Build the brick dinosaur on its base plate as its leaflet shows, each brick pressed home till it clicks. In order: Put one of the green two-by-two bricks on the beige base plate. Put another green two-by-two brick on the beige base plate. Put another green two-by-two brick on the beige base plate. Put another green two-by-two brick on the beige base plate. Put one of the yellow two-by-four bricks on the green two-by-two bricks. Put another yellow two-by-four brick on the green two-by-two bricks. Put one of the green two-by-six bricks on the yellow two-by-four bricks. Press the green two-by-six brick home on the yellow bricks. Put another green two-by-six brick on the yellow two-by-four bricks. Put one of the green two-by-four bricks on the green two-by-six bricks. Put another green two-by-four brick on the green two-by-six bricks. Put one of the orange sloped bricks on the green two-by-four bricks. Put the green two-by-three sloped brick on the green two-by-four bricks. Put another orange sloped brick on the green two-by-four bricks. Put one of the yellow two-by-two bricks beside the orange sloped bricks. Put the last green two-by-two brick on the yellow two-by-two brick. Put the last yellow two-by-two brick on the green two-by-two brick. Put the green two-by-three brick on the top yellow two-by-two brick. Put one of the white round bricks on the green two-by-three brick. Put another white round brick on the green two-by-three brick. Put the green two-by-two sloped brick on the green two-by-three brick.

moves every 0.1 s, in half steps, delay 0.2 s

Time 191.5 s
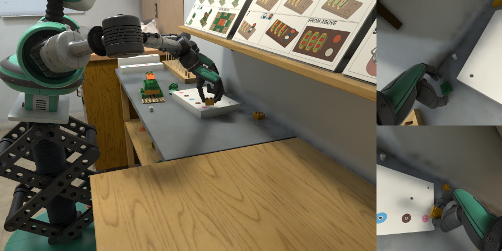C523 R515590526501600500600499501025t515525624i525564626m507565625r490540561l479540555e457523449 L520599612500600500400500506052t515487625i524419626m506420626r490460566l479461559e416551640

R394476590501492502500e517468567
R395476589498490501500e516466573
R394476587498490501500t506539483r499501499l500501498e513466582
R394476587501490502500e509470587
R396476586501492502500e504470590
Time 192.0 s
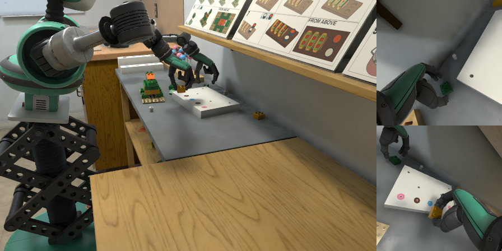C523 R489584548501600500600499509025t514524624i525564626m507565625r490541558l479541553e461516463 L520599612500600500400500506052t515487625i524419626m506420626r490460566l479461559e416551640

R408478578501492502500t506539484r500501499
R420482568500492500500
R443490548
R463502531501496502500
R483510514
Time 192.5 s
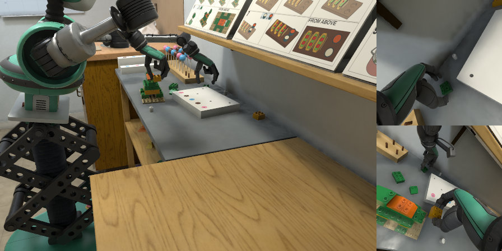C523 R464579569501600500599499517025t515524624i525564626m507565625r490542556l478542551e461510485 L520599612500600500400500506052t515487625i524419626m506420626r490460566l479461559e416551640

R493512504
R498508501
hold
R500500500
hold
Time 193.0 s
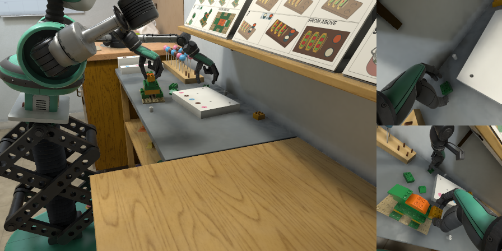C523 R459580573500600500598500518025t515524624i525564626m507565625r490542556l478542551e461510491 L520599612500600500400500506052t515487625i524419626m506420626r490460566l479461559e416551640

hold
Rt507539483i495480492r500501499
hold
hold
R499498506501504497500
R499496510502508496500
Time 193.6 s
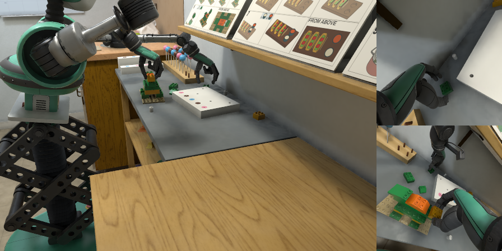C523 R459581573500600500598500518025t517524624i523565626m507565625r490543556l478542551e461510491 L520599612500600500400500506052t515487625i524419626m506420626r490460566l479461559e416551640

R499496510
R499498506500504500500t502539484i498478492m498483493
hold
R499502503500500500500
R501504502
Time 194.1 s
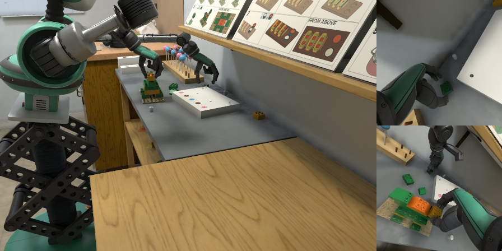C523 R459580575502600501599498514025t518525624i523565626m506564625r490543556l478542551e461510493 L520599612500600500400500506052t515487625i524419626m506420626r490460566l479461559e416551640

R501506502
R501506502t502538484m501482492
R501506502
R503506501
hold
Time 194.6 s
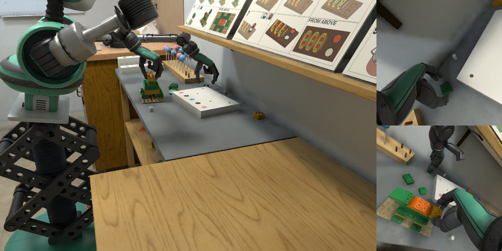C523 R460581575502600501599498514025t517525624i524565626m505564625r490543556l478542551e461510494 L520599612500600500400500506052t515487625i524419626m506420626r490460566l479461559e416551640

R501506497
hold
R499510498
R498512497
R498516497
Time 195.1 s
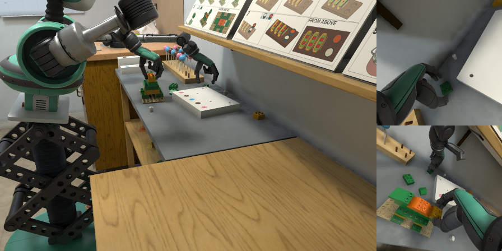C523 R460581575502600501599498514025t515524624i524564626m508565626r490543556l478542551e461511494 L520599612500600500400500506052t515487625i524419626m506420626r490460566l479461559e416551640

R501520497
R501522497
R500524496i497480492m497481491
hold
hold
